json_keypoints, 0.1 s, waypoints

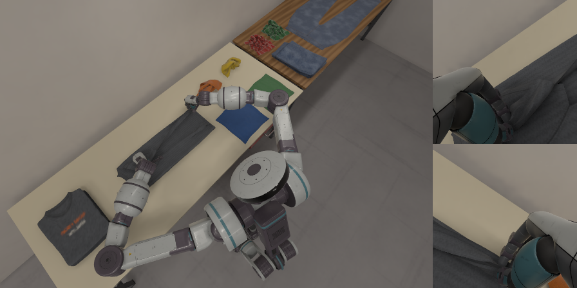R 899 -58 835, 3 1 -100, 97 25 3, 1, tips 23 50 151, 30 71 153, 6 72 153. L 677 402 843, 3 1 -100, -96 -26 -3, 0, tips 22 -50 151, 30 -70 154, 6 -68 153. Base. Camera 43 295 2178, 35 -24 -90, -53 -85 2
{"right": {"points": [895.7, -59.5, 954.8, 889.4, -60.7, 834.6, 909.3, -55.4, 835.2], "thumb": [22.8, 50.1, 150.6], "index": [30.0, 70.5, 153.3], "middle": [5.7, 71.5, 152.8]}, "left": {"points": [673.5, 400.9, 962.5, 666.9, 399.7, 842.3, 686.1, 405.0, 842.8], "thumb": [22.2, -49.7, 151.4], "index": [29.8, -69.9, 153.8], "middle": [5.9, -68.4, 152.7]}, "base": [0.0, 0.0, 0.000]}

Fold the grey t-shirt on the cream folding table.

{"right": {"points": [892.1, -60.5, 954.8, 880.7, -63.1, 834.4, 910.6, -55.3, 835.4], "thumb": [21.8, 40.5, 152.6], "index": [30.0, 75.5, 154.3], "middle": [5.7, 76.5, 153.9]}, "left": {"points": [666.6, 398.3, 961.6, 657.6, 396.4, 841.2, 683.1, 403.2, 842.1], "thumb": [21.2, -43.2, 152.9], "index": [29.8, -73.9, 154.3], "middle": [5.9, -74.6, 154.2]}}
